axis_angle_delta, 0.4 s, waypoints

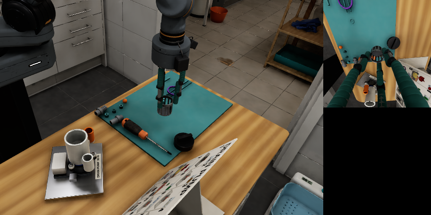R 492 332 153, 1 2 -100, 78 62 2, 45. Base. Camera 880 -180 672, -47 60 -65, 74 67 8

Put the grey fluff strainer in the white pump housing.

position: -2.4 -11.1 3.7; rotation: -0.01 0.02 -1.00 42.2; gripper: 4.1
